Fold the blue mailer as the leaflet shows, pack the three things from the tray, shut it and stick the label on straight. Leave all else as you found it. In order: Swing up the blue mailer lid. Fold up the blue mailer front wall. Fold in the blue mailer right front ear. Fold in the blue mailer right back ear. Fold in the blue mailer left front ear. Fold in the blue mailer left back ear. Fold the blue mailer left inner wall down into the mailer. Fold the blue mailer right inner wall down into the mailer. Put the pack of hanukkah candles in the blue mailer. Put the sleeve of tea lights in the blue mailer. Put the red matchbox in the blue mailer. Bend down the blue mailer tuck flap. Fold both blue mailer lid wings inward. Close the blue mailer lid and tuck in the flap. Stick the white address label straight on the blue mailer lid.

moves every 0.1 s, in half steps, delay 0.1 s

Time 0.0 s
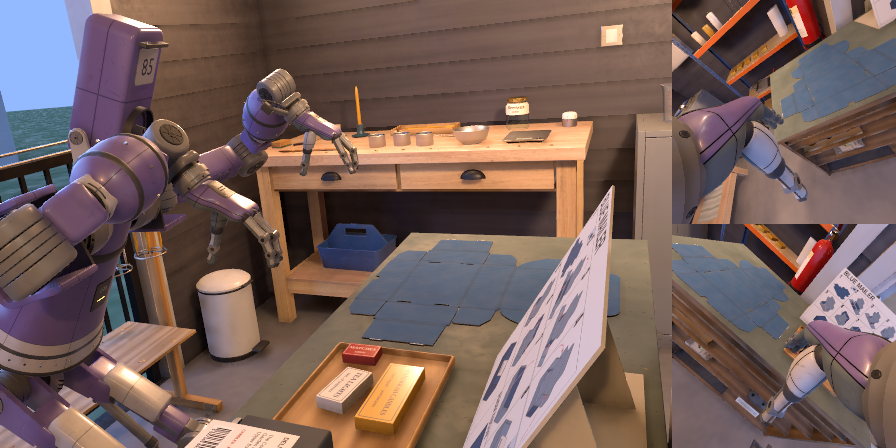C516 R452581486499600500597501476096t515488623i521606624m504606625r487607622e397551425 L487569592500600500403500524096t515512623i521394624m504394625r487393622e431564650

hold
R500496500 L500496500
R500486500e506502501 L500486500e505498495
R500474500e510500502 L498474500e508490491
R500464500e509488504 L498464500e508478491
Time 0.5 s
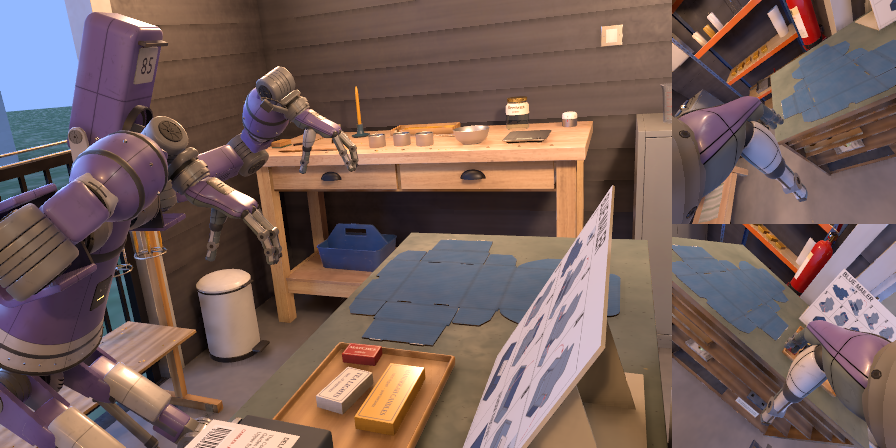C516 R452577486500600500597500476096t515488623i521606624m504606625r487607622e398551425 L487566592500600500403500524096t515512623i521394624m504394625r487393622e433563649

R500454500e507476505 L500454500e508470491
R498444500e507470507 L500444500500500498500e513468486
R500452500500500498500e505472505 L500452500e511472488
R500456502e503468505 L500456500e506468491
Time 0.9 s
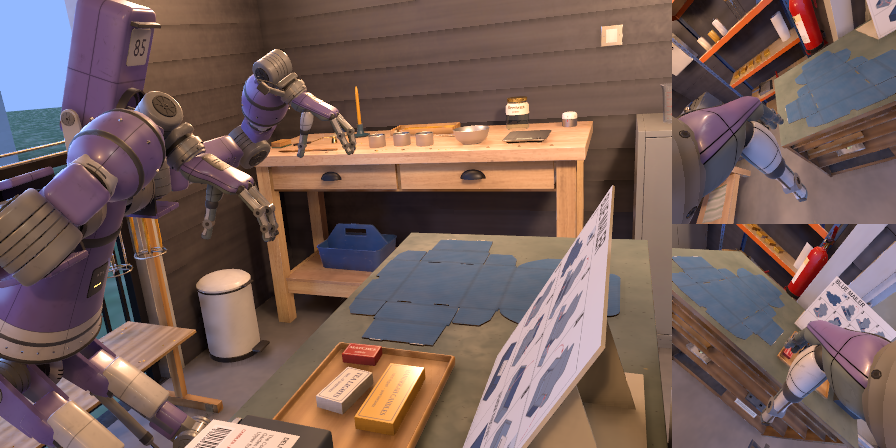C516 R452567486500600500597500476096t515488623i521606624m504606625r487607622e399545426 L487555592501600500403501524096t515512623i521394624m504394625r487393622e435556647

R500458502e501464504 L500456500e501464494
R500452500e501460504 L500450500e504460493
R500452498e499460504 L500452500e501460494
R500450500e499458506 L500452500e501458494
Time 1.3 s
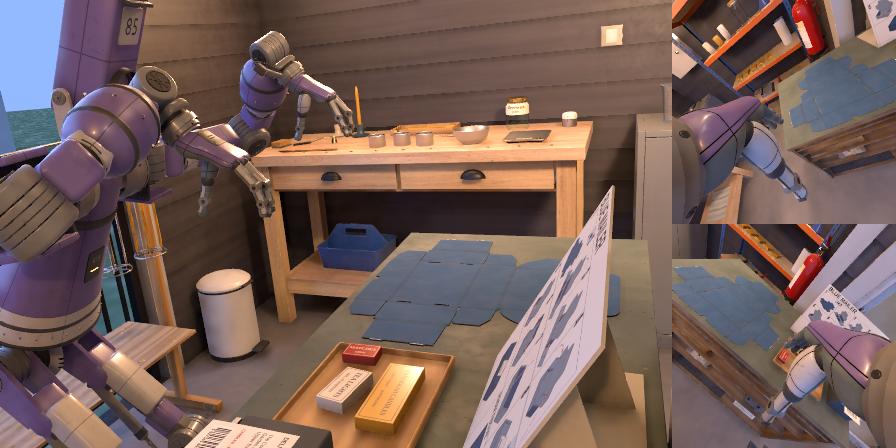C516 R452557486501600500597500476096t515488623i521606624m504606625r487607622e399537427 L487545592501600500403501524096t515512623i521394624m504394625r487393622e435548645

R500454500e497458505 L500452500e501460494
R500454500e497460504 L500454500e499460496
R500456500e497460505 L500456500e499460496
R500456500e497460505 L500456500e499462496
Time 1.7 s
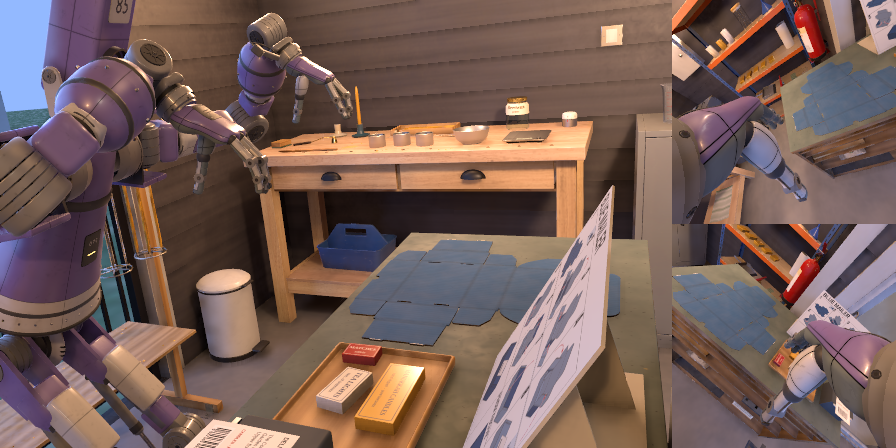C516 R452547486501600500597500476096t515488623i521606624m504606625r487607622e399529428 L487535592501600500403501524096t515512623i521394624m504394625r487393622e435539644

R500466500e495468503 L500466500500500500500e496470497
R500464500e495466505 L500466500e495468497
R500462500e491460504 L500462500e495462497
R500466500e493466505 L500466500e495466495
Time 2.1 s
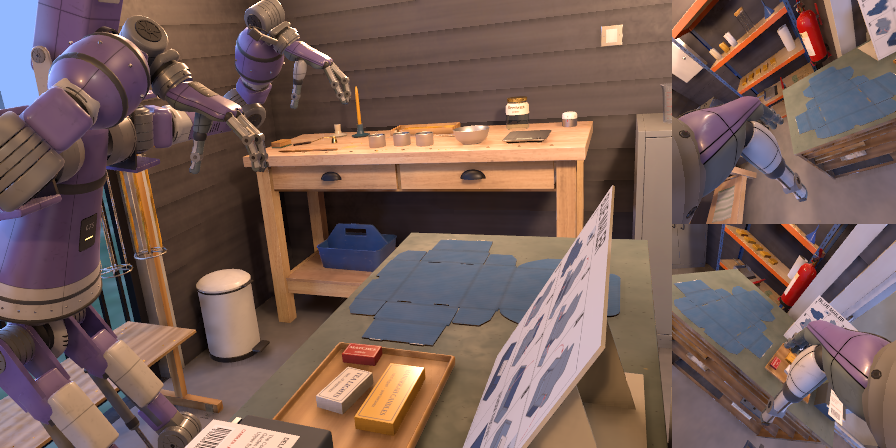C516 R452539486501600500597500476096t515488623i521606624m504606625r487607622e397521429 L487527592501600500403501524096t515512623i521394624m504394625r487393622e435532643

R500478500e491474504 L502478500e493474495
R502490500500500502500e493484503 L504490499500500502500e495486495
R502502498e498496502 L502502498
hold
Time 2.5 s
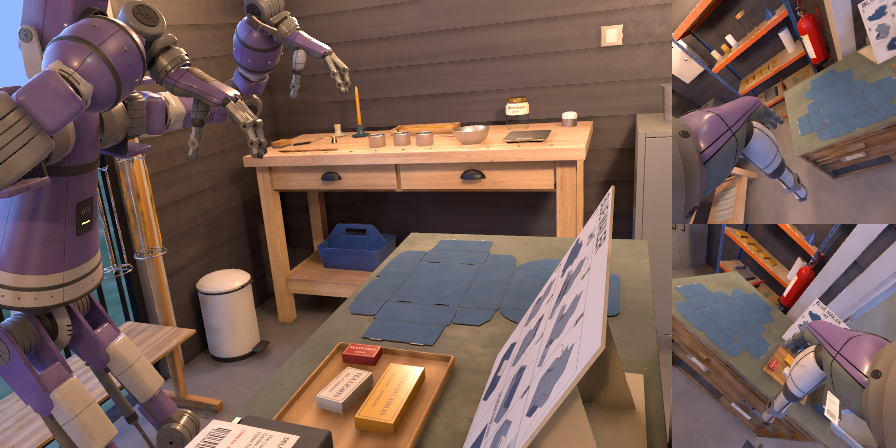C516 R452537486499600500597501476096t515488623i521606624m504606625r487607622e396518430 L487525592500600500403500524096t515512623i521394624m504394625r487393622e434529642

hold
hold
hold
B501501500
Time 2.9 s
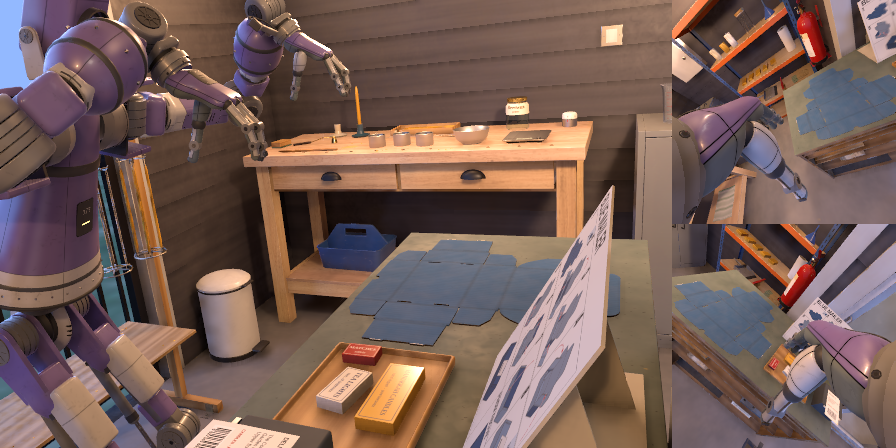C516 R452537486499600500597501476096t515488623i521606624m504606625r487607622e396518430 L487525592500600500403500524096t515512623i521394624m504394625r487393622e434529642

B505504498
B511509496
B518515493
B524520491
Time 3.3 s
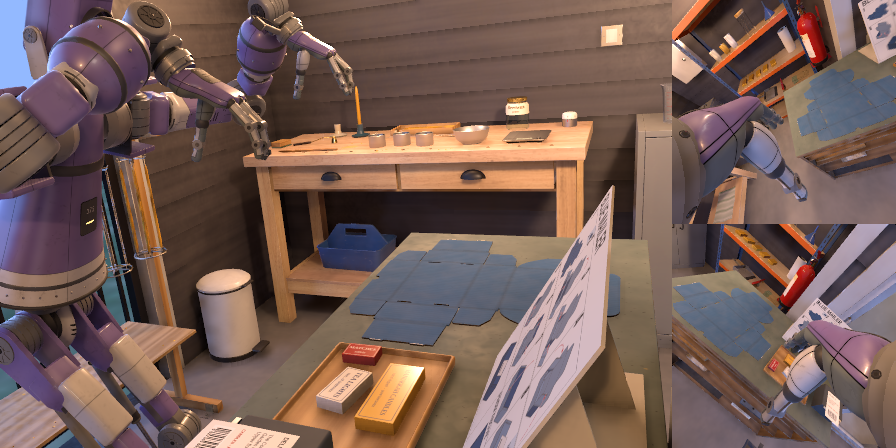C516 R455536487500600500597500475096t515488623i521606624m504606625r487607622e400518431 L492524593500600500403500525096t515512623i521394624m504394625r488393622e440529644

R505502503 B529524490
B533527488
B537530487
B541533485
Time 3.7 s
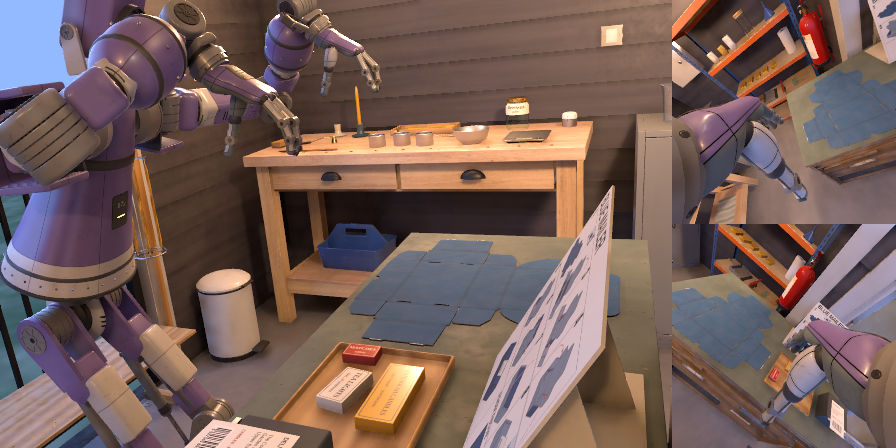C516 R469537491500600500596500472096t515488623i521606624m504606625r487607622e411518437 L509525595500600500404500528096t515512623i521394624m504394625r487393622e459529648

B544536484
B545537483
B546538483
B547538483
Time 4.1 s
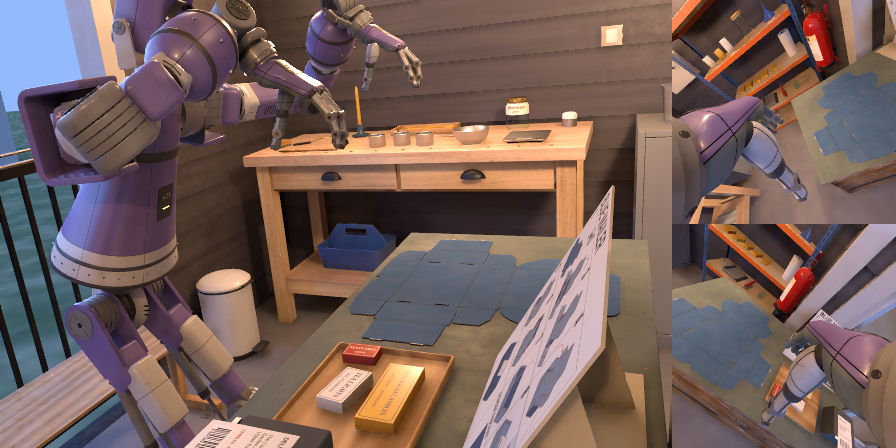C516 R489537495499600500594501467096t515488623i521606624m504606625r487607622e428518445 L534525598500600500406500533096t515512623i521394624m504394625r487393622e486529653

B546537483
B545536484
B542535484
B538532486
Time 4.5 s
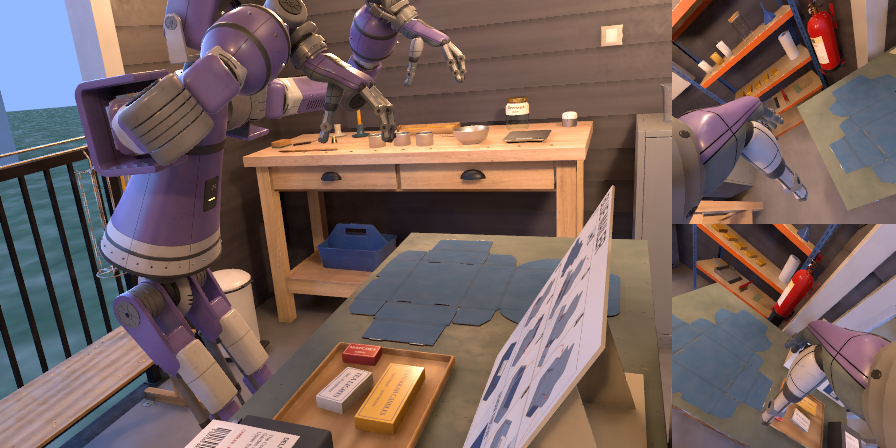C516 R509537499499600500593501463096t515488623i521606624m504606625r487607622e445518451 L559525599500600500407500537096t515512623i521394624m504394625r487393622e512529657

B535529487
B530525489
B526521491
B520516493
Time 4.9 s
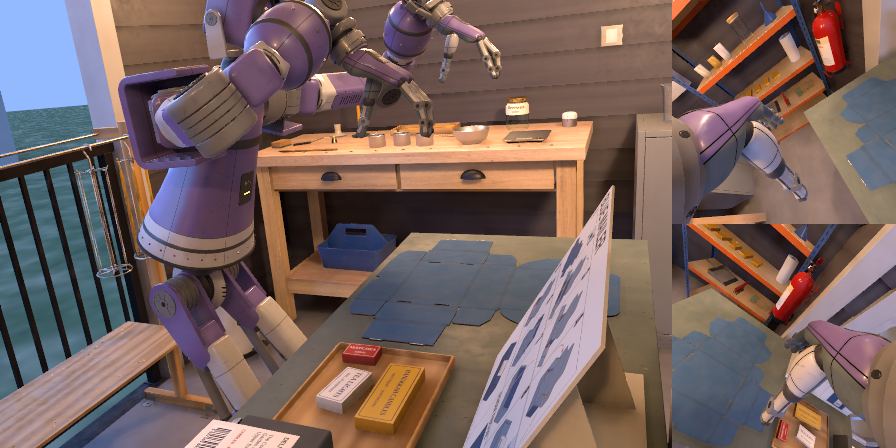C516 R523537501499600500591501460096t515488623i521606624m504606625r487607622e458518456 L576525600500600500409500540096t515512623i521394624m504394625r487393622e532529659

B515512495
B508507497
hold
hold
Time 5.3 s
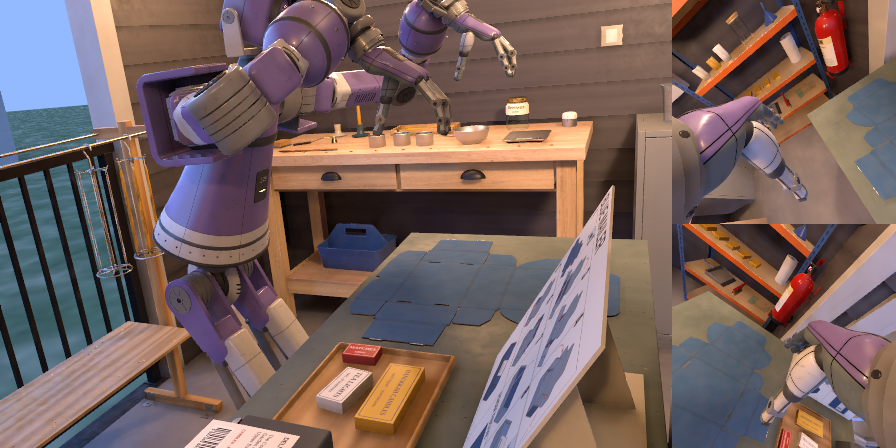C516 R527537502499600500591501459096t515488623i521606624m504606625r487607622e462518457 L582525600500600500409500541096t515512623i521394624m504394625r487393622e538529659

hold
hold
hold
hold
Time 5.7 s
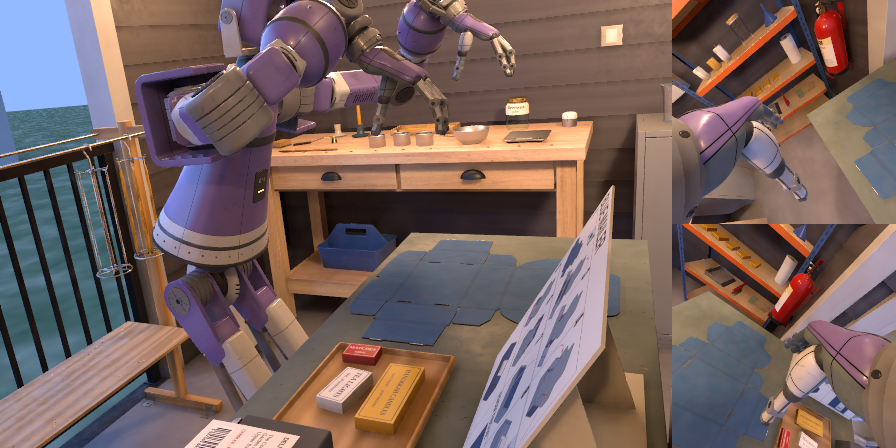C516 R527537502499600500591501459096t515488623i521606624m504606625r487607622e462518457 L581525600500600500409500541096t515512623i521394624m504394625r487393622e538529659

hold
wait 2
R501502504504500501500
R504506511510502500500
R508512522518502500500
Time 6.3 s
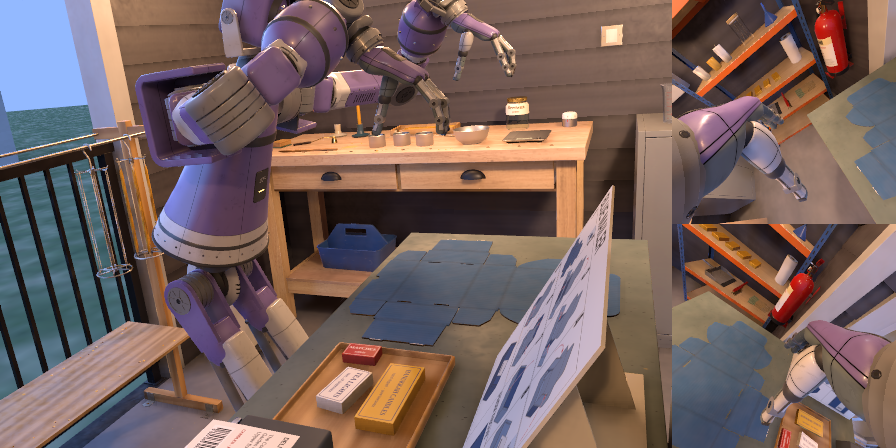C516 R527537502499600502591502459096t515488623i521606624m504606625r487607622e462519457 L581525600500600500409500541096t515512623i521394624m504394625r487393622e538529659

R510516533526504501500
R510518541534506503500
R512520551544508505500
R514520562554510507500e504528501
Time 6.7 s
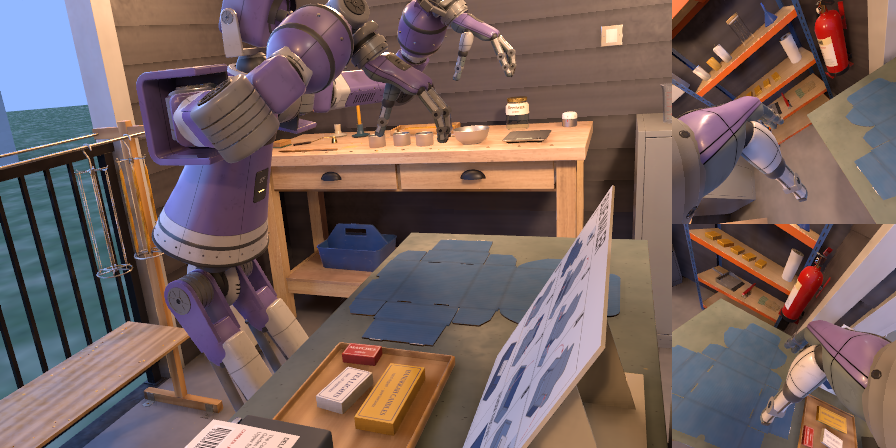C516 R529540510498597523589512457096t515488623i521606624m504606625r487607622e464523457 L581525600500600500409500541096t515512623i521394624m504394625r487393622e538529659

R515516570564514509500e505530503
R516508573571520514500e505538503
R515502576580524520500e507548507
R519492577589528526500e504552509
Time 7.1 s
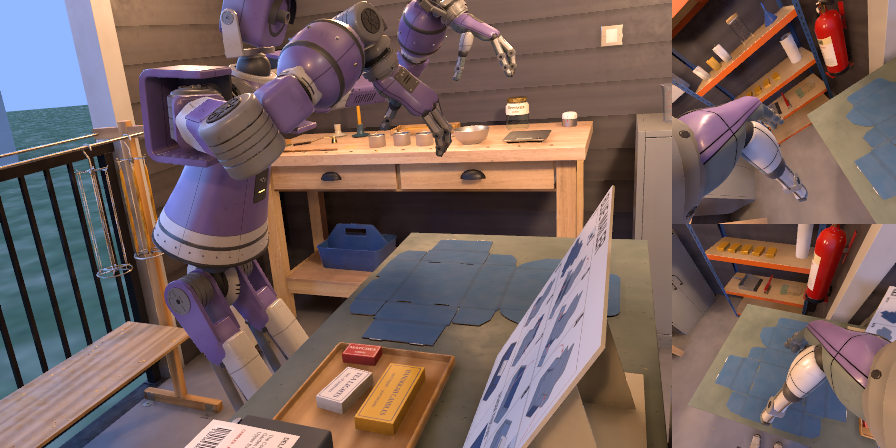C516 R532542527496576565582539458096t515488623i521606624m504606625r487607622e465531458 L581525600500600500409500541096t515512623i521394624m504394625r487393622e538529659

R522482574595532533500e502558511
R528470563602536543500e500562512
R536458546610540552500e497566514
R546454523616542564500
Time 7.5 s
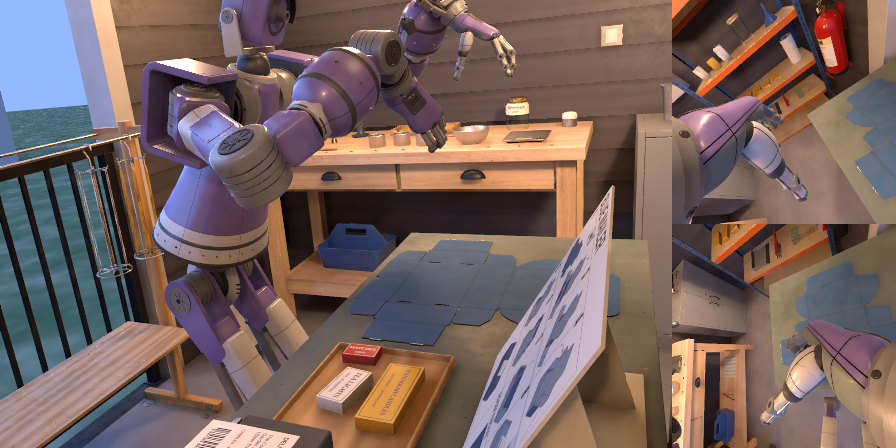C516 R537535543504516599557581485096t515488623i521606624m504606625r487607622e465544461 L581525600500600500409500541096t515512623i521394624m504394625r487393622e538529659

R556456495618542572500
R568464467626544582500
R578482434633544590500
R586510403640540595500
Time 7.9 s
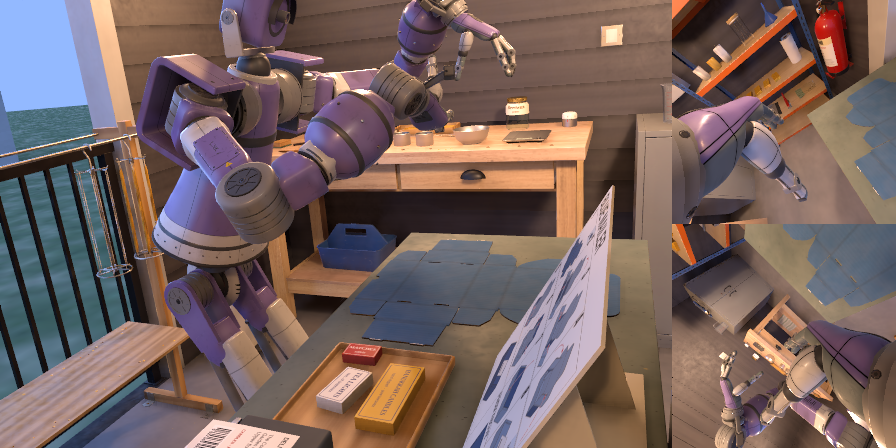C516 R552524539545449573513585551096t515488623i521606624m504606625r487607622e462559465 L581525600500600500409500541096t515512623i521394624m504394625r487393622e538529659

R586540385645538594500
R572548404625534578500
R556532444601530557500
R538504481577526536500
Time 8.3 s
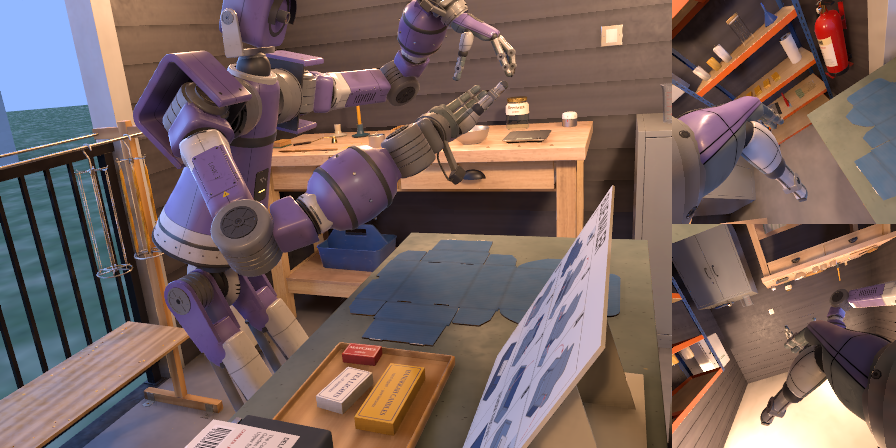C516 R570531516589455502502509600096t515488623i521606624m504606625r487607622e458570471 L581525600500600500409500541096t515512623i521394624m504394625r487393622e538529659

R527494497568524526500
R518492502566522519500e520500512
R511494498568522516500e521496508
R504492491573520514500e522488502
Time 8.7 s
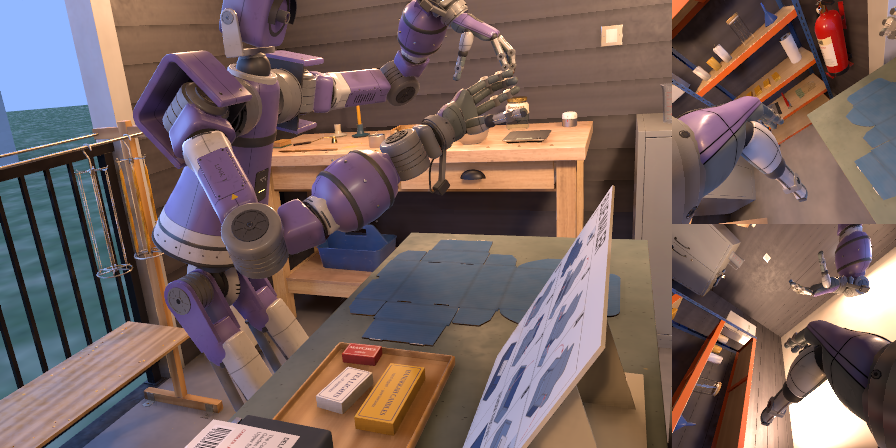C516 R576531513593480470521462590096t515488623i521606624m504606625r487607622e462570473 L581525600500600500409500541096t515512623i521394624m504394625r487393622e538529659

R509492475571516520500e525468489
R516484458564512525500e525442474
R518484449553510529500e521428465
R514488448544510533500e515426466
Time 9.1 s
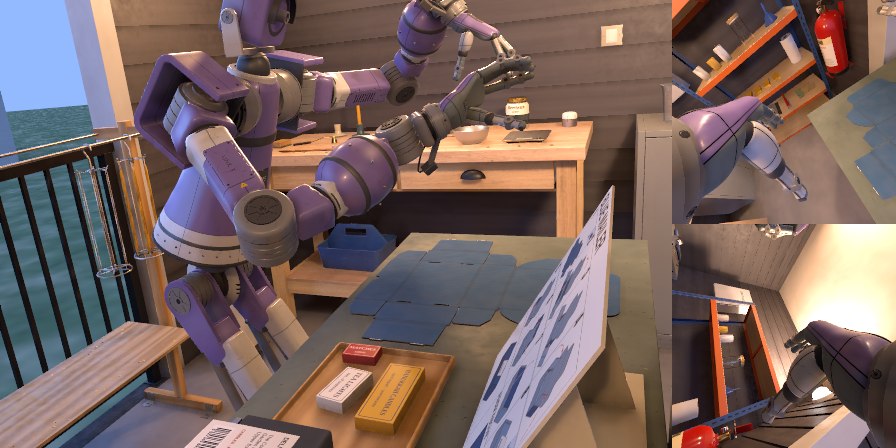C516 R578530507590513458538429560096t515488623i521606624m504606625r487607622e467560469 L581525600500600500409500541096t515512623i521394624m504394625r487393622e538529659

R508492451542510535500e511426467
R500494457540512534500e506426471
R492500460536512534500e501430476
R485500462534514533500e496432479
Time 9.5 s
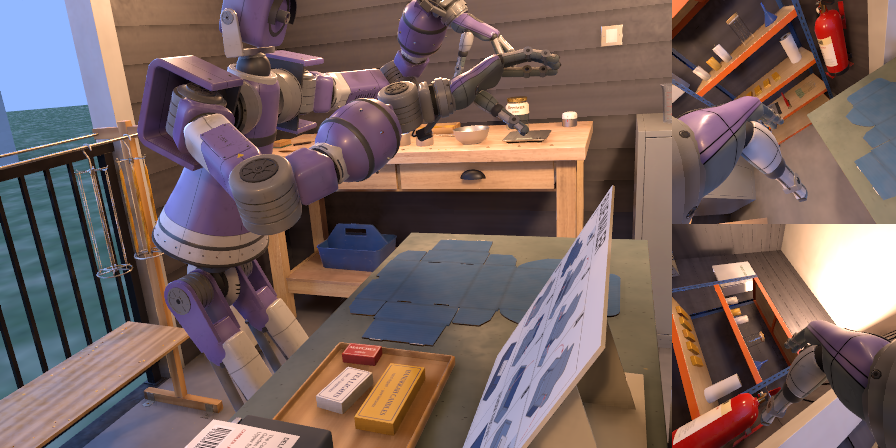C516 R579530497579546460559427534096t515488623i521606624m504606625r487607622e469545463 L581525600500600500409500541096t515512623i521394624m504394625r487393622e538529659

R478504465534514535500e494434480
R473506470532514533500e491442484
R469510473534516533500e490450488
R467530471538522536500e493462493
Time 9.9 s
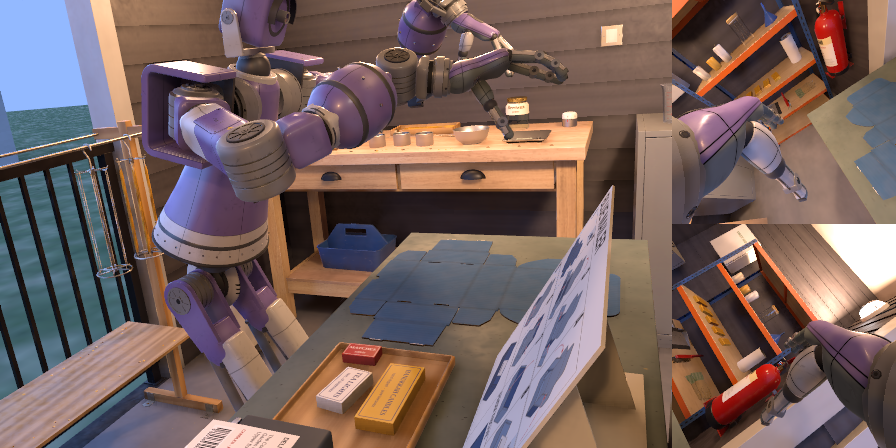C516 R573532490561572467578438510096t515488623i521606624m504606625r487607622e467533459 L581525600500600500409500541096t515512623i521394624m504394625r487393622e538529659

R465562469544532543500e500478498
R465588471548538548500e507496504
R462592478544540547500e511504506
R458588484538540544500e511508506
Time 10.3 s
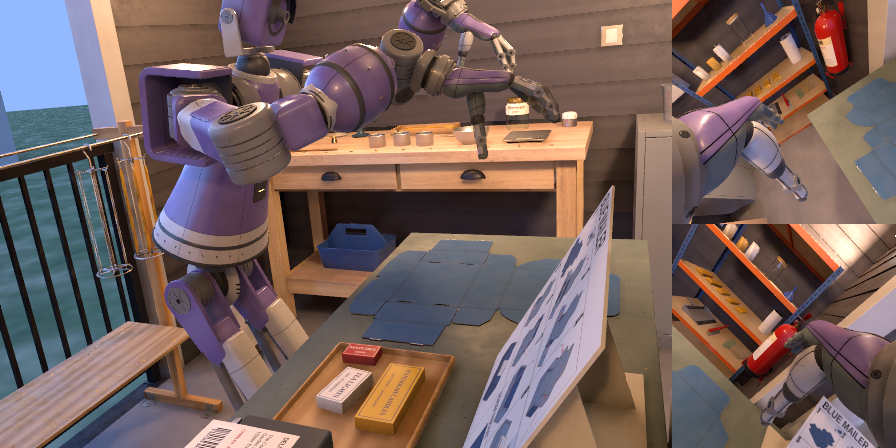C516 R565547485529594484591468475096t515488623i521606624m504606625r487607622e467531459 L581525600500600500409500541096t515512623i521394624m504394625r487393622e538529659

R457574489531538539500e511508506
R458560494526532536500e511508506
R464548499520526531500e507504504
R469536500515522525500e507504504
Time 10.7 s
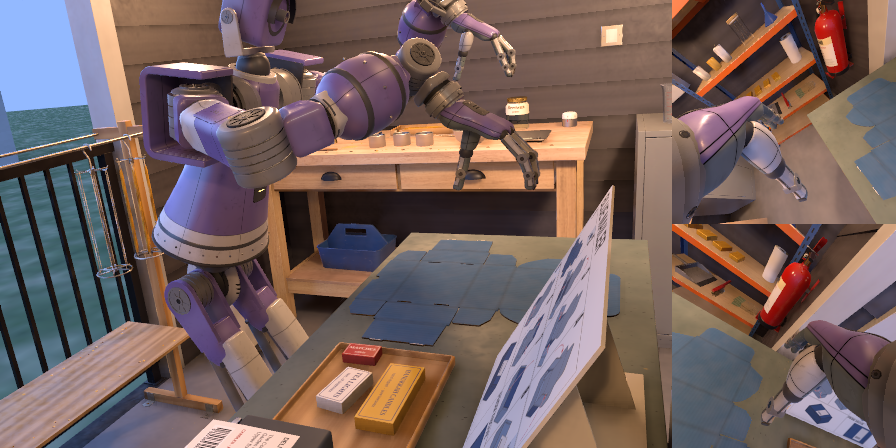C516 R555562484500600502586501449096t515488623i521606624m504606625r487607622e469532460 L581525600500600500409500541096t515512623i521394624m504394625r487393622e538529659

R475526501511516518500
R484516501507510514500
R490510500504506509500
R496504501
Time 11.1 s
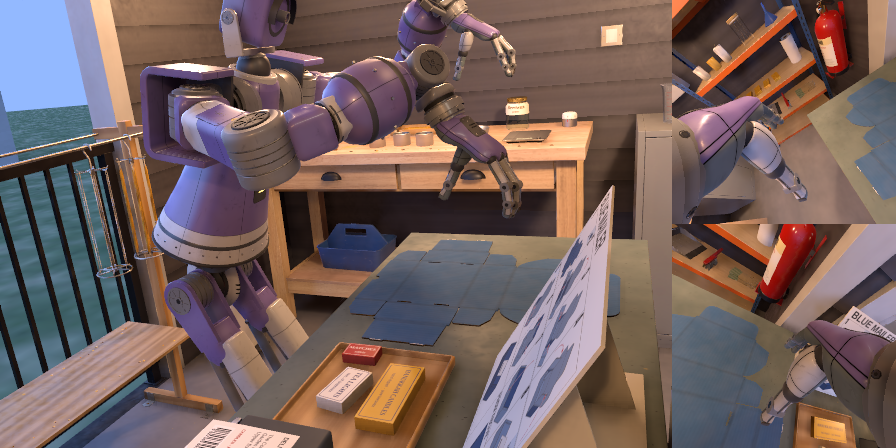C516 R550567484488599510579516441096t515488623i521606624m504606625r487607622e470533461 L581525600500600500409500541096t515512623i521394624m504394625r487393622e538529659

hold
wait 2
Rm500499500
Ri498500500m500485500r500492501
Ri496500500m500453485r500462496
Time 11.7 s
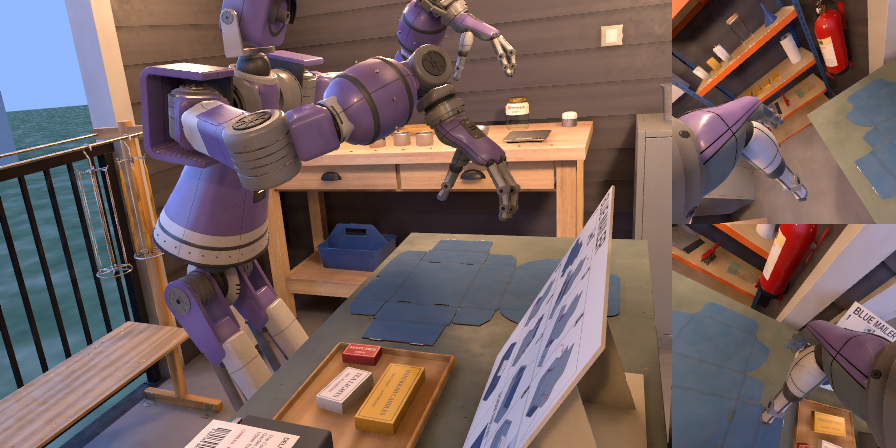C516 R549567484487599510578517440096t515488623i521606624m504605625r487606622e470533461 L581525600500600500409500541096t515512623i521394624m504394625r487393622e538529659

Ri495500500m501445465r502437471
Rm502460454r502448450
Ri498500500m502484465r503474455
Rr501496474
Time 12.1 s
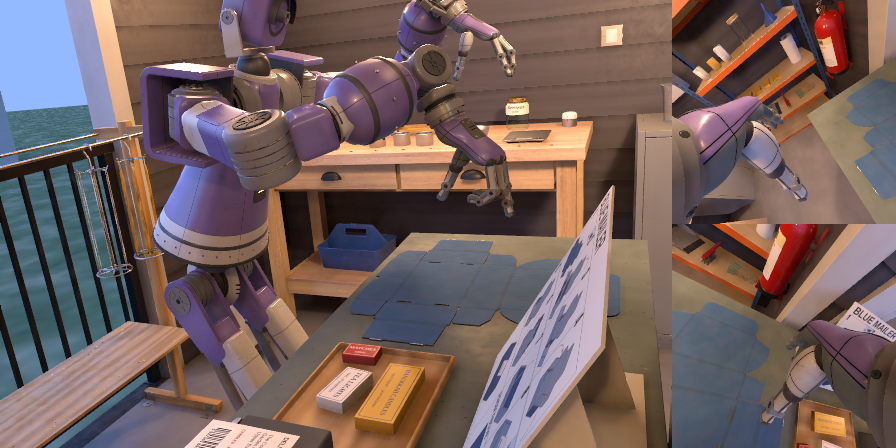C516 R549567484487599510578517440072t515488623i516604624m505546584r489541583e470533461 L581525600500600500409500541096t515512623i521394624m504394625r487393622e538529659

hold
Rr500501496
R504508499t500505501i500495501 L496518487501508496500e491500513
R513524496500502500500t500511502i500489502 L489550463504520489500e483508523
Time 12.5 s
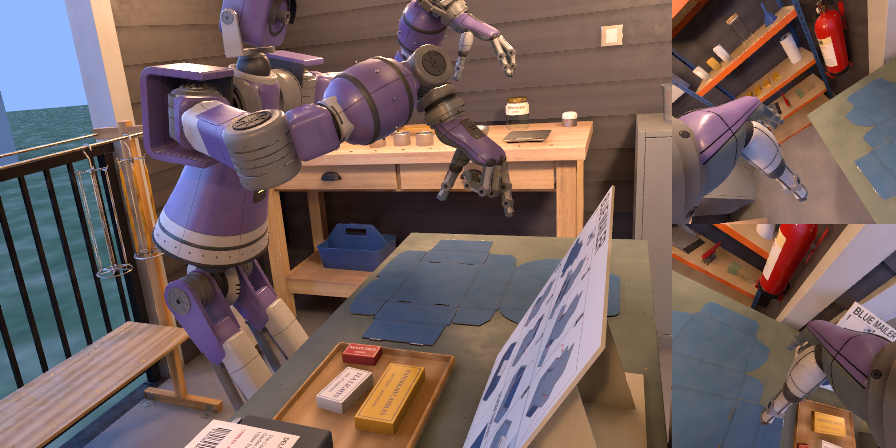C516 R549567484487599510578517440071t515488623i515605624m506544575r490540567e470533461 L581525600500600500409500542096t515512623i521394624m504394625r487393622e537529660

R519536496t500512501i500488501 L482576447508528481500
R521540496502502500500t500511499i500487495 L479586441508532479500
R521540496502502500500t500510494i500489490 L479584441508534481500
R523540496502502502500t500511487i501488483 L479584441508534481500
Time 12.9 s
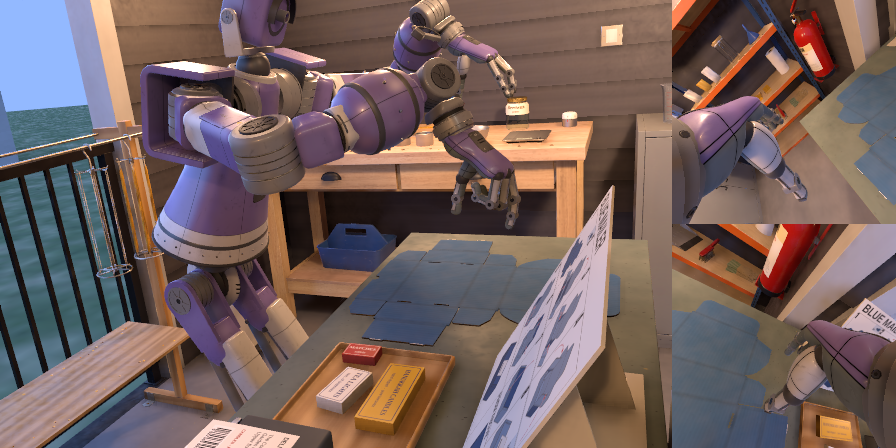C516 R553574483486598511577518439047t515503624i515587623m506544575r490540567e472537463 L578540589513599504420508559096t515512623i521394624m504394625r487393622e534535663

R524540494500504502500t501511484i500496492 L479586441508534479500
R522540494t500504491i500497493 L481584441508534479500
R520540494500502500500t499501498i499500500 L481584443508532481500
R521538496t499504500i500495498m500500499r500500498 L481584443508532481500
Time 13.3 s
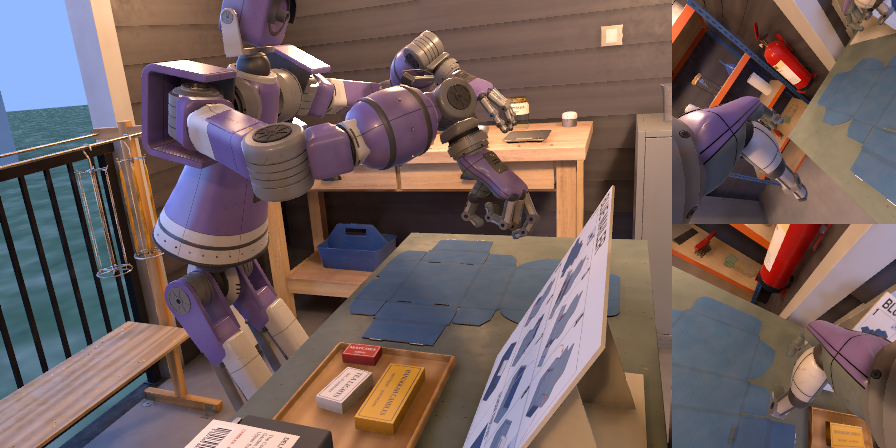C516 R558583482485598512576519438032t516514609i516579609m506544575r490540567e476540466 L575558577529596506439514578096t515512623i521394624m504394625r487393622e533543662

R524538494500502500500t500502497i500499498m500499500r500500499 L481584443508532479500
R524538494t500502500i500498499 L479582443508532479500
R524536494t500507498i501493497m500500497r500500498 L470578445508532481500
R524536493500500500500t500500499i500501500m500501500r500500501 L460574445508534481500
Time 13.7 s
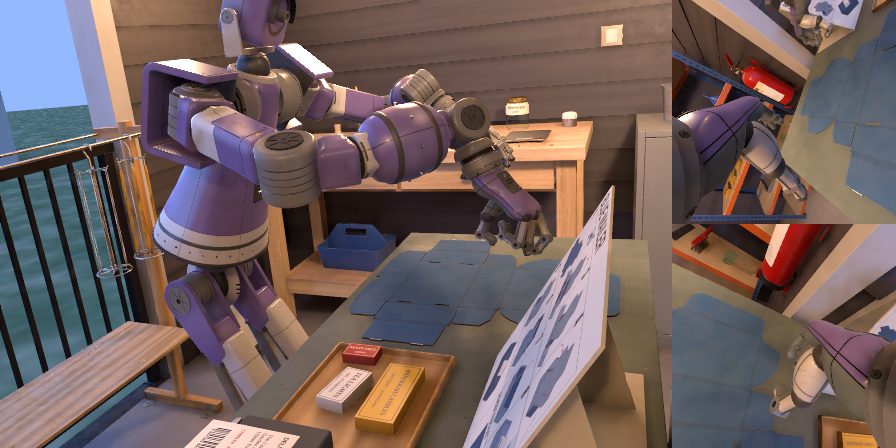C516 R563591481485598512575519437028t515517609i516576608m506543574r490540565e479543469 L571575564544590503461516591096t515512623i521394624m504394625r487393622e532553657

R526534491502502500500i500503500m500500501r500500501 L449564449506534481500
R527534489 L437558449506532481500
R527532489e523502519 L430554452508532481500
R529532487 L426550451508532481500
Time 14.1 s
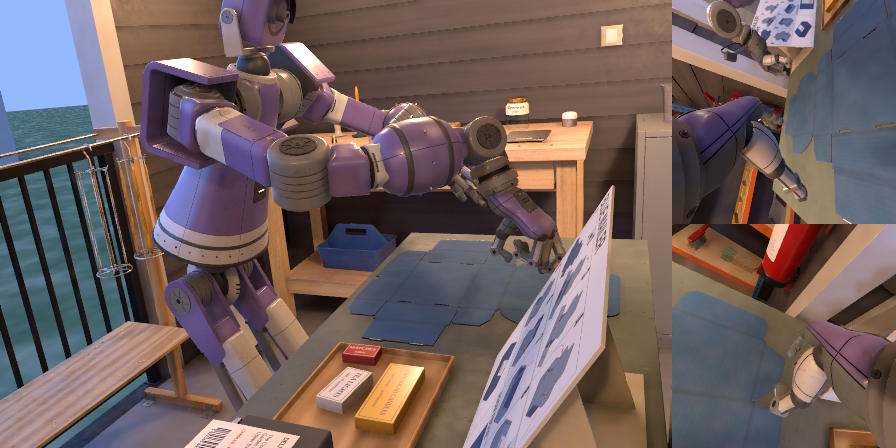C516 R568598479485598514575521437028t516517607i516578608m506543574r490540566e483545473 L560588553556583496486515598096t515512623i521394624m504394625r487393622e530562652

R531530486 L422550450508532479500
R531530488500502500500 L424550452508532479500
R531528488 L424550452508532481500
R531528486 L424550452508532481500
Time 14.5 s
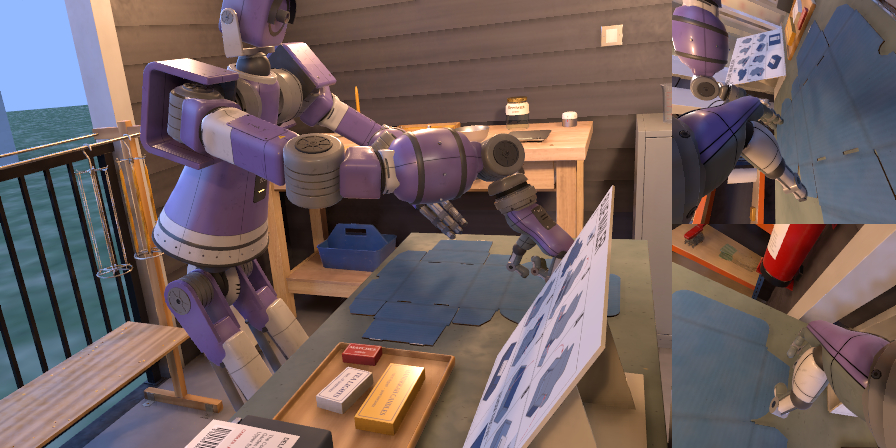C516 R574605477484598514574521436029t516517607i516578608m506543575r490540566e489546480 L544598542566574486511508599096t515512623i521394624m504394625r487393622e527572645

R525522487 L438540463507526485500
L469520482
R504502499
hold
